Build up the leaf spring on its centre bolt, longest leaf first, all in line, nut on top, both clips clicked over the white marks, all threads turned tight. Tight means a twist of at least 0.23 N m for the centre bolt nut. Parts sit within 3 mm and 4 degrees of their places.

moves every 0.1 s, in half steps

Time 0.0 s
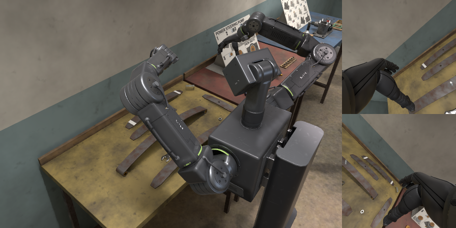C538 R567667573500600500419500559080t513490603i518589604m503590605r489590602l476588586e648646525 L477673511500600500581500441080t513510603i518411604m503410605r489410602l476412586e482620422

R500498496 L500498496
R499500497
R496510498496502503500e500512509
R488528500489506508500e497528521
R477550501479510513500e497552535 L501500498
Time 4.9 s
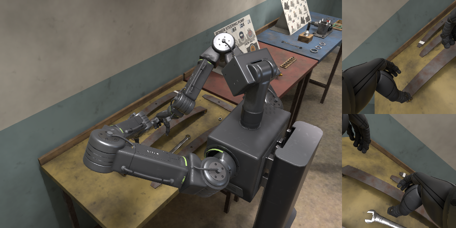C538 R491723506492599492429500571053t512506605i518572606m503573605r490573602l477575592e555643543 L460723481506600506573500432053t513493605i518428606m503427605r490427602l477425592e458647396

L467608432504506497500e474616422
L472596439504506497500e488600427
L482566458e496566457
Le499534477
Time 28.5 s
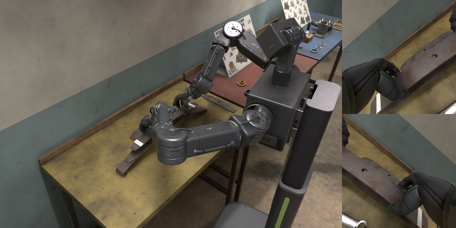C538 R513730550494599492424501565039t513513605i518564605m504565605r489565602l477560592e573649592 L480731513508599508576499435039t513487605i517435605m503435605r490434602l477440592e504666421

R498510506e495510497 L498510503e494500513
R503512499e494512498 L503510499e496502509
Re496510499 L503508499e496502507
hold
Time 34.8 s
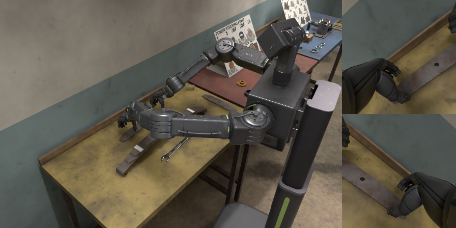C538 R483747578493599492423500564054t513506605i517573605m504573605r489573602l477575592e568670592 L451747540507599509577500436053t513494605i517427606m503428606r489427603l477425592e495675457

hold
hold
R502518501e497532501 L504520501
R502538501 L504540501
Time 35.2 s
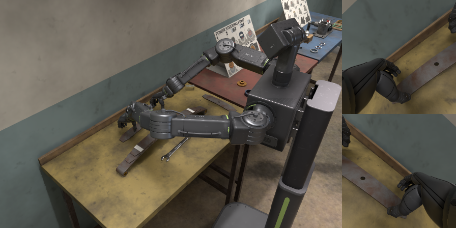C538 R483748578493599492423500564054t513506605i517573605m504573605r489573602l477575592e568671593 L451748540507599509577500436053t513494605i517427606m503428606r489427603l477425592e495675457

R502550501 L503550499
R502546501t500502500i500496500m500497500r500497500l500498500e503550499 L503546499t500498500i500501500m500503500r500502500l500503500
R503532499t500504500i500494500m500495500r500495500l500496500e503540499 L503532499500500500500t500495500i500503500m500505500r500505500l500505500
R504518501m500495500l500496500e502530501 L506518499m500505500
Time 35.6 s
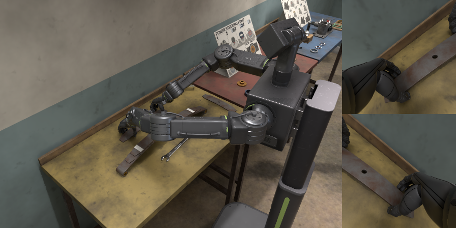C538 R483756578494599492423500564048t513508605i517568605m504569605r489570602l477572592e568679593 L451757540507599508577500436048t513491605i517429606m503431606r489430603l477429592e496680459

Rt500504500i500495500m500495500r500495500l500496500e499514497 Lt500496500i500503500m500505500r500505500l500504500e500504507
Rt500504500i500495500m500495500r500495500l500496500 Lt500496500i500503500m500506500r500505500l500505500
Ri500500501m500495500r500495500l500496500 Lt500496500i500504500m500501500r500501500l500505500
Rt500505499i500498500m500499499r500495500l500494500 Lt500501500i500504500l500504500
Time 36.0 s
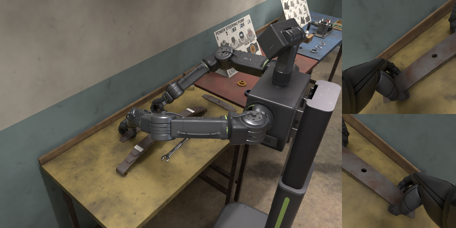C538 R483757578493599492423500564043t513510605i517566606m504565606r489565603l477567592e568680593 L451757540507599508577500436043t513489605i517433606m503433606r489433603l477435592e496680460

Rt501519497i500491499m500496499r500498499 Li500505500l500505500
Rt502531492i500484497m500492498r501495499 Lt500499500i500501500m500501500l500502500
Rt503534490i500483496m500491498 Lt501486498i500507499m500505499r500502499
Rt503535489i499481495m500488497l500499500 Lt502473494i500514497m500508498r500504499
Rr500495499l500497500 Lt503466489i500519495m500511497r500505499
hold
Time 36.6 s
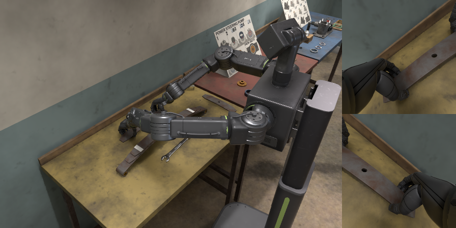C538 R483757578493599492423500564039t513513605i517564605m503565605r490565602l477562592e568680593 L451757540507599508577500436039t513486604i518435605m503434605r489434602l477438592e496680460

Lt503466489i499520495m500512497l500502500
Lr501505499
hold
hold
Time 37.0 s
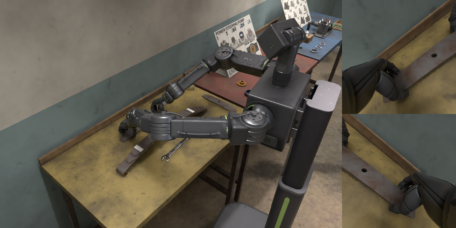C538 R483757578493599492423500564039t513513605i517564605m503564605r489565602l477560592e568680593 L451757540507599508577500436038t513486604i517435605m503435605r490434602l477439592e496680460

L503494499
hold
hold
R503488499 L503484499
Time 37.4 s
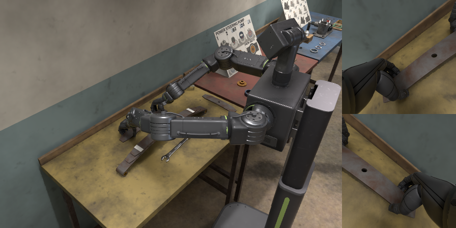C538 R483757578493599492423500564039t513513605i517564605m503564605r489565602l477560592e568680593 L451757540507599508577500436038t513486605i517435605m503435605r490434602l477439592e496680460

R506476499 L505472496
R512460493 L511458491
R522448485i500483496m500491497l500498500 L521450483
R536432471 L536430471
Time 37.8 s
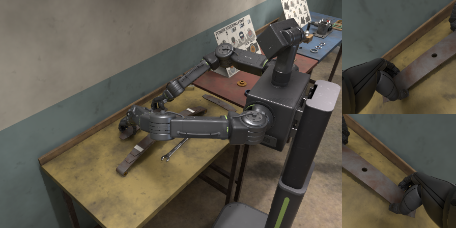C538 R484752577493599492423500563037t513513605i517563605m503563605r489565602l477560592e569677594 L452752539507599508577500436037t513486604i517436605m503437605r490434602l477440592e495677457

R549416458e518444519 L549416458e503448437
R559408450e521436519 L557406449e509442425
R564406446500502500500e522436514 L562406445e513446422
R565408445e521440512 L566410443e518454421
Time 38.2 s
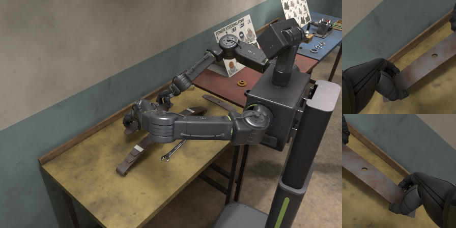C538 R491740570493599492423499563037t513513605i517563605m503563605r489565602l477560592e573667598 L459740532506599508577501436037t513486605i517436605m503437605r490434602l477439592e496667444

R569416442e519446508 L568416440e523462422
R576438435e514442497 L577440434499502497500e526478417
R586466427498502499500e504440483 L584466426e528494413
R592490422e494438470 L591490421e531508413
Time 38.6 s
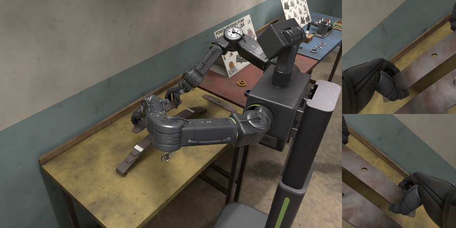C538 R502728560493599492423499564037t513513605i517563605m503563605r489565602l477560592e576657598 L470727522506599508576501436037t513486605i517436605m503437605r490434602l477439592e501663429

R593504420e484440458 L591504421e537516414
R586512427e480448454 L584510426e536522423
R575512437e480466458 L575512437e534522434
R552508460 L551508459t503466488i500518496m501509497r499505500
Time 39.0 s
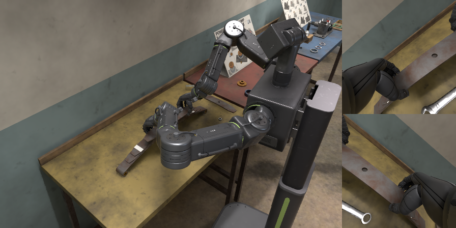C538 R518729545493599492423499564037t513513605i517563605m503563605r489565602l477560592e573648591 L486728507506599508576501435037t513486605i517436605m503437605r490434602l477439592e507666415

L528502480
hold
hold
hold
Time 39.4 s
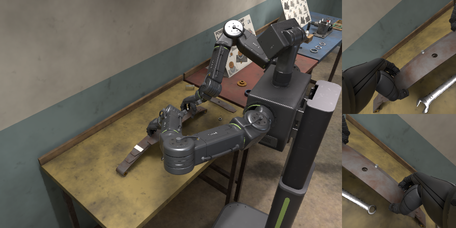C538 R521730543494599492423500564037t513513605i517563605m503563605r489565602l477560592e572647590 L489729505507599508576500435037t513486604i518436605m504436605r489433602l477439592e508667413

R503496499499502502500
hold
R504496501
hold
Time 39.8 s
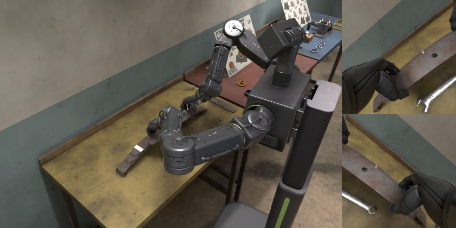C538 R521729543493599492424500564037t513513605i517563605m503563605r489565602l477560592e572647589 L489729505507599508576500435037t513486604i518436605m504436605r489433602l477439592e508667412

R493498510498502499500 L493498510499500497500
R474498526496502495500 L474500526497500493500
R456500541492502490500 L456502538493500488500
R449500548491500489500e511512519 L449504545492500487500
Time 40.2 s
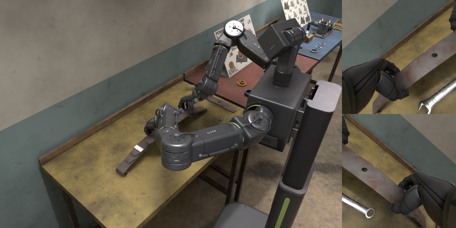C538 R519730545495599491424502565037t513513605i517563605m503563605r489565602l477560592e573648591 L486730507509599506576497435037t513486604i518436605m504436605r489433602l477439592e506666417

R456504541492500490500e503512509 L459506537495498489500
R476508525l499499500 L476508522
R492510509 L493510507
R502514501 L502512501
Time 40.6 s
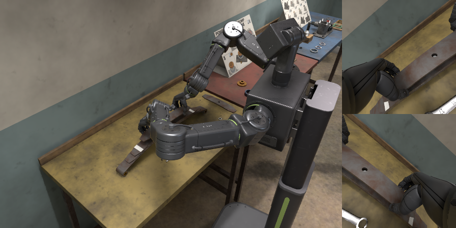C538 R512732551502599487424510564037t513513605i517563605m503563605r489565602l477560592e573650593 L479732513514599503576491435037t513486604i518436605m504436605r489433602l477439592e503665424

R504512501 L503510499
R503508502 L502506501500500500500
L502506501
hold
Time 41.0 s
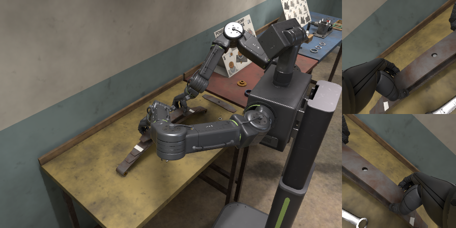C538 R512732551501599487424509564037t513513605i517563605m503563605r489565602l477560592e573651592 L479733513514599503576492435036t513485604i518436605m504437605r489433602l477439592e502665425

Ll498501500
hold
R503504502 L503504499
R503492502 L503492499l499502500
R507480500 L507480497e506486492
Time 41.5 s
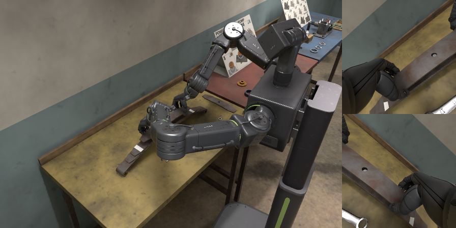C538 R512732551501599487424509564037t513513605i517563605m503563605r489565602l477560592e573651592 L479732513514599502575491435036t513485604i518436605m504437605r489433602l477439591e502665425

R523480487 L523478484
R543482468 L543480468
R557490456e498486492 L556488455
R556494455e493490486 L556494455
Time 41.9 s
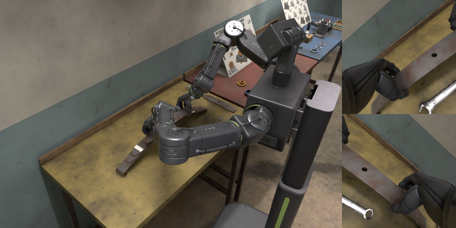C538 R517730547501599487424509564037t513513605i517563605m503563605r489565602l477560592e574649592 L484730509514599503575491435036t513486604i518436605m504437605r489433602l477439591e505664419

R539498470e496494492 L540498469
R520500487e496498495
hold
hold
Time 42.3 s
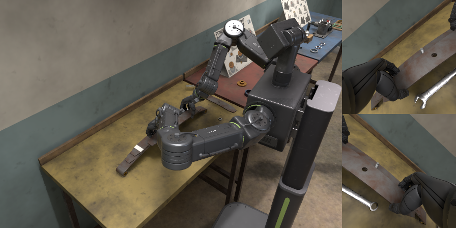C538 R521730543501599487424509564037t513513605i517563605m503563605r489565602l477560592e573648591 L489730505514599503575491435036t513486604i518436605m504437605r489433602l477439591e507665415

hold
hold
hold
R483496518 L483496515
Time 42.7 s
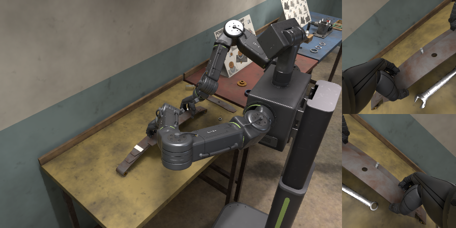C538 R521730543501599487424509564037t513513605i517563605m503563605r489565602l477560592e573648590 L489730505514599503575491435036t513486604i518436605m504437605r489433602l477439591e507665415

R465498535 L464496533
R453498546 L451498545
R453500546 L454500544
R467504531 L469504530
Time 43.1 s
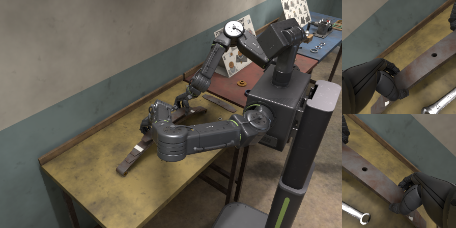C538 R513731550502599487424510564037t513513605i517563605m503563605r489565602l477560592e573649593 L481731512514599502575490435036t513486604i518436605m504437605r489433602l477439591e503664422

R485508516 L486508514
R497512505e496510499 L498512503
R502514501e495508497 L502512501m500508498r501506499
R503510502 L503508499
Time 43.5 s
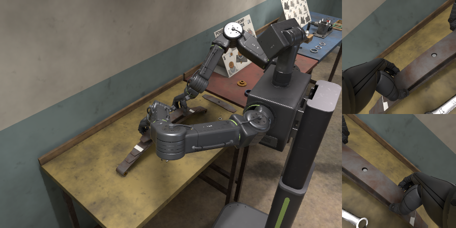C538 R512733551501599487424509564037t513513605i517563605m503563605r489565602l477560592e573651593 L480733513514599503575491435036t513486604i518436605m504437605r489433602l477439591e502665425

hold
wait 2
L503496499
hold
R504504501 L503504499
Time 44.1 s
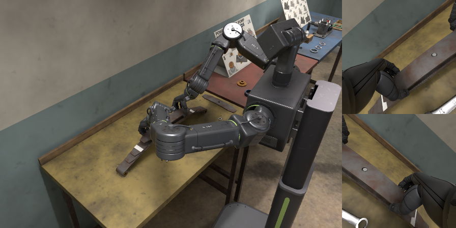C538 R512734551501599487424509564037t513513605i517563605m503563605r489565602l477560592e573651592 L480734513514599503575491435036t513486604i518436605m504437605r490433602l477439591e502665425

R504516501 L503516499e496502509
R504522501499502502500 L503522499
R503522499 L502520501
R503518499t501518496i500492499m501496499r500498500l499499500 L503518499t501482496i500509498m500504499r500503500l499501500
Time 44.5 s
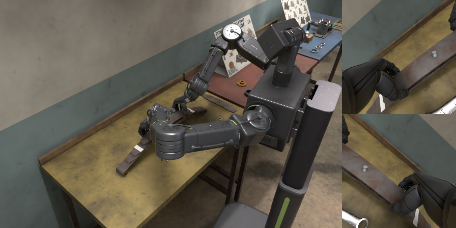C538 R512736551501599487424509564037t513513605i517563605m503563604r489565602l477560592e572653592 L479736513513599503575492435036t513486604i518437605m504438605r490434602l477439591e502666426

R503518499t500501500i500500501m500500501r500500501l500501500 L503520499t500499500i500499500m500499501r500499500l500499500
R502518501t500499500i500501500m500501501r500501500 Lt500501500m500498501
Rt500499500i500502500m500502501r500502500l500502500 Lt500501500i500498500m500497501r500498500l500497500
Rt500499500i500503500m500503501r500502499l500504500 Lt500501499i500498500m500496501r500498500
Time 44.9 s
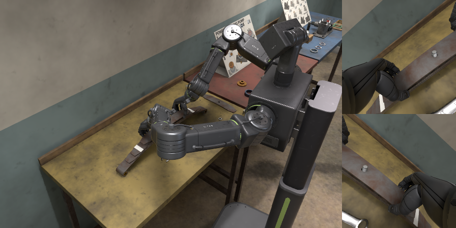C538 R512736551499599488424507565039t513511605i517563605m503563604r489566602l477560592e571654592 L479737513512599504576493435039t513488605i518435605m504438604r490433602l477440591e501666426

Rt500498499i500503500m499505501r500503500 Lt500501500i500497500m500495502r500497500l500495501
R503516499t500492499i500509500m499512502r500508500l498516500 Lt500508499i500491500m499487502r500492500l499484501
Rt500493500i500513500m499516502r500508500l499517500 Lt500508500i500488500m499483502r500492500l498480499
Rt500496500i500510500m499517502r500504500l499517499 Lt500505500i500493500m499483502r500495500l499482498
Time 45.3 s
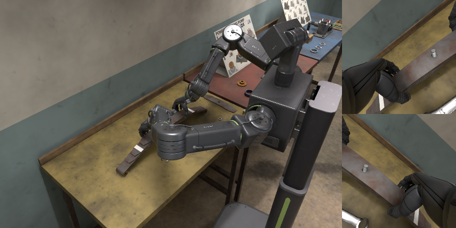C538 R512736551500599488424507565050t513506604i517571605m504567603r489573602l477564593e571654592 L480737513512599503576493436051t513493604i518429605m504429605r489427602l477432593e501667426

Ri500502500l501505499 Li500499500m499493500r500499500l501495498
Rt500501500i500497500m500518503r500499500 Lt500499500i500503500m500503500r500502500l501502501
Rm500520503 Lm500507500l500503501
R502510501m500522503 Lt500500501i500501500m501505500r500501500l500502501
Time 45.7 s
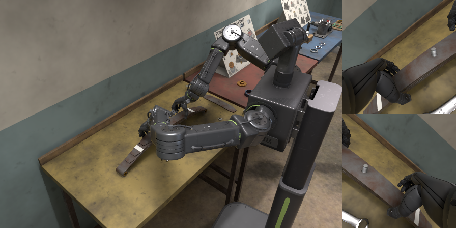C538 R512737551500599488424508565054t513504604i517575605m504566601r489575602l477576591e571654592 L480739513514599503576491435059t513496604i518426605m503422605r489425602l477422591e501667426

R501496503m499522503 L502498501502500504500
R502470501m500500501 L502494501506500509500i500499500
R506450499m500489501 L508490498508500513500
R507450497m500488500e513466499 L509488497508500513500
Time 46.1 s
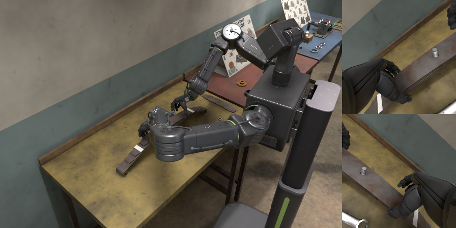C538 R512734551501599487424509565060t513504604i517574605m503581605r489574602l477576591e573652593 L479738513510599506576496435058t513496605i518425605m504425605r489425602l477423591e502668424

R506464499m500493500e508476498 Lt500500499
R502482501
L501500503
Lt500498500i500503500m500503500r500503500l500503501
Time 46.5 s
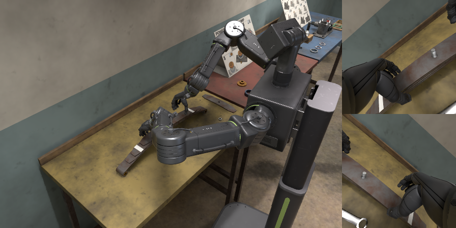C538 R512730551501599487424509565057t513504604i517574605m503574605r489574602l477576591e574649593 L480738513507599508576500435058t513496604i518425605m504425605r489425602l477423591e502668423

Lt500494500i500506500m500505500r500505500l500505501
Lr500505500
Lt500495500i500505500m500505500r500505500l500504500
Lt500495500i500505500m500505500r500502500l500503499
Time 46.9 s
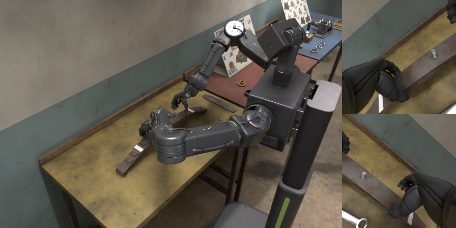C538 R512730551501599487424509565057t513504604i517574605m503574605r489574602l477576591e574649593 L480737513507599508576500435047t513490604i518431605m504430605r490430602l477429592e502668423

Li499500500m499500500r500499500l500503499
Lt500496500i500499500r500499500l500504500
Lt500498500i500502500m500501500r500501500l500504500
Lt500492499i500507499m500504499r500501500
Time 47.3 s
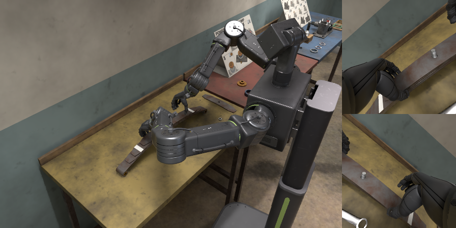C538 R512730551501599487424509565057t513504604i517574605m503574605r489574602l477576591e574649593 L480737513507599508576500435044t513487604i518431605m503430606r489430602l477434592e502668423

Lt501486498i500511499m500507499r500502500
Lt501484497i500511499m500507499r500502500
Lt501483497i500511499m500507499r500502500l500501500
Lr500503500l500502500
Lt501483497
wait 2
Lt501487498i500508499m500505499r500502500
Lt500496500i500503500m500502500r500501500
Lt500501500i500499500m500499500r500499500l500499500
Lt500501500i500499500r500498500l500498500
Lt500501500i500498500m500498500r500497500l500497500
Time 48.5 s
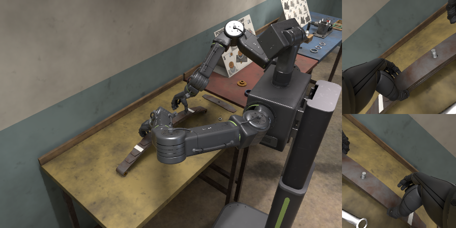C538 R512730551501599487424509565057t513504604i517574605m503574605r489574602l477576591e574649593 L480738513507599508576500435044t513488605i518431605m503431605r489430602l477436592e502668423

Lt500502500i500498500m500497500r500497500l500497500
Lt500507500i500494500m500494500r500495500l500493500
Lt500508500i500494500r500495500l500489500
Li500496500m500497500r500497500
hold
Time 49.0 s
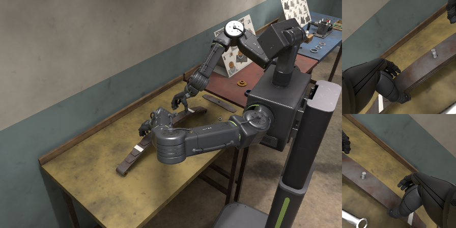C538 R512730551501599487424509565057t513504604i517574605m503574605r489574602l477576591e574649593 L480738513507599508576500435057t513495605i518425605m503425605r489425602l476424591e502668423

hold
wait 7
L503502499
R503500502
hold
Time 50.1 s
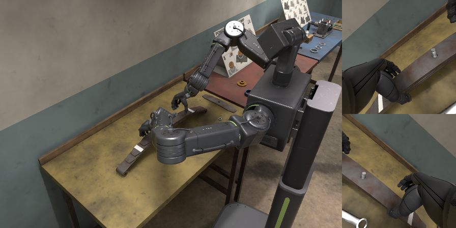C538 R512730551501599487424509565057t513504604i517574605m503574605r489574602l477576591e574649593 L480738513507599508576500435058t513496605i518425605m503425605r489425602l477424592e502668423

hold
hold
R521500519502486501500t500502500i500498500m500499500r500499500l500499500 L503474478499500502500
R541500536502472501500 L504452450498498503500
R557500552503460502500t500501500l500499500 L505438417495496504500
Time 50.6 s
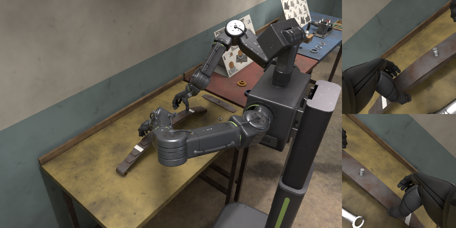C538 R514730554501599487420508559055t513506604i517573605m503573605r489574602l477575591e577649596 L479735510506599508576500435058t513496605i518425605m503425605r489425602l477424592e504668419

R564500556503456502500 L508440393492494504500
R564502559504454501500 L507446377491494506500
R561504560504452501500e597520567 L505452372491494506500
R561506560504452501500e609544572 L504456378491496506500
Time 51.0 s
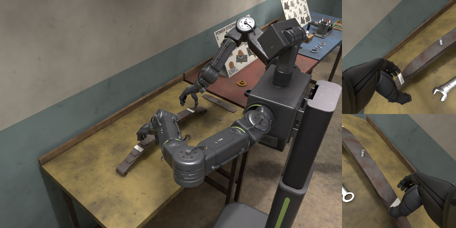C538 R525731564503600491407506536054t513506604i517572605m503573605r489574602l477575591e592650608 L480725490502600504579501438058t513496605i518425605m503425605r489425602l477424592e517671401

R561508560504454501500e614558568 L504462392491496506500
R563512561503454502500e618560556 L506474430
R565516562502454501500e619560545 L504488464
R565522562501454503500e618554532
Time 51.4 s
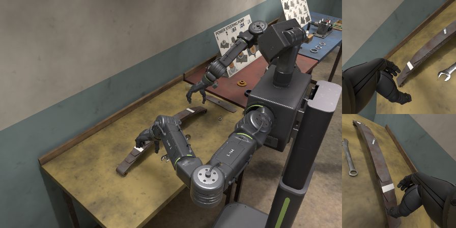C538 R535732574504600494401505509054t513506604i517572605m503573605r489574602l477575591e612660618 L480721476500600501580501440058t513496605i518425605m503425605r489425602l477424592e528677392

R562526562502454504500e608550521
R562528562502452504500e607548513 L501498498498500499500
R563528561502452504500e598546504
R564528559502452504500e592542498
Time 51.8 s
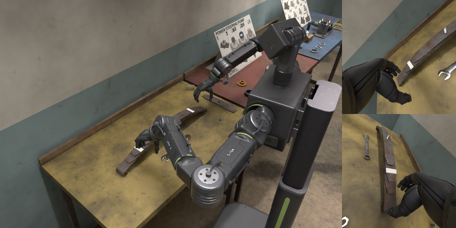C538 R546737584504600495402503482054t513506604i517572605m503573605r489574602l477575591e631668621 L480721476500600500580500440058t513496605i518425605m503425605r489425602l477424592e528677392

R561526560504452505500e577538493
R561528560502452504500
R561528560502452504500
R561528560502452504500
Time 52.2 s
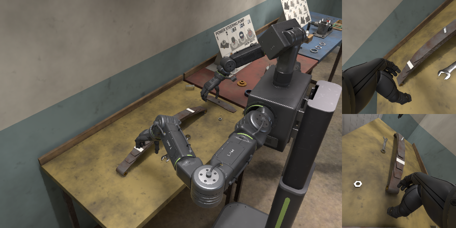C538 R556742595502600498410501455054t513506604i517572605m503573605r489574602l477575591e644674619 L480721476500600500580500440058t513496605i518425605m503425605r489425602l477424592e528677392

R562528558502452504500
R561526557502454504500
R556524553502458504500
R539516535503470502500
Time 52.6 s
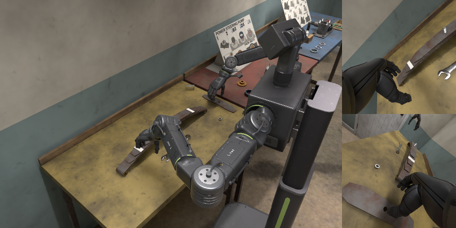C538 R565746603501600499423500436054t513506604i517572605m503573605r489574602l477575591e650677618 L480720476500600500580500440058t513496605i518425605m503425605r489425602l477424592e528677392

R521508519502484501500
hold
hold
hold
